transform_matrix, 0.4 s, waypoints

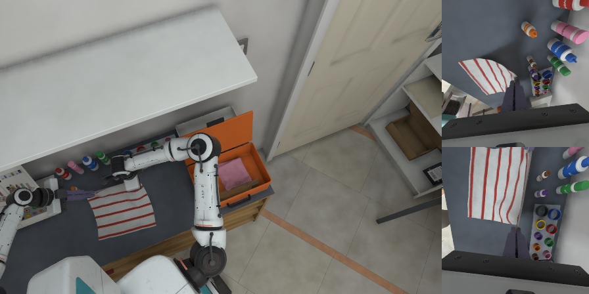R 483 -215 130, 12 -6 -99, 91 -39 13, 2. L 563 -28 128, -13 -57 -81, 90 -42 15, 2. Base. Camera -14 -242 1281, 31 -26 -91, -65 -76 -1
right matrix: 0.395 0.911 0.115 0.483 0.918 -0.391 -0.056 -0.215 -0.006 0.128 -0.992 0.130; gripper: 0.002
left matrix: 0.424 0.896 -0.133 0.563 0.707 -0.419 -0.570 -0.028 -0.566 0.148 -0.811 0.128; gripper: 0.002
base: 0.000 0.000 0.000

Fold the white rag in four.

right matrix: 0.394 0.908 0.139 0.504 0.919 -0.389 -0.063 -0.225 -0.003 0.153 -0.988 0.124; gripper: 0.003
left matrix: 0.436 0.894 -0.109 0.585 0.704 -0.413 -0.578 -0.038 -0.561 0.175 -0.809 0.123; gripper: 0.003
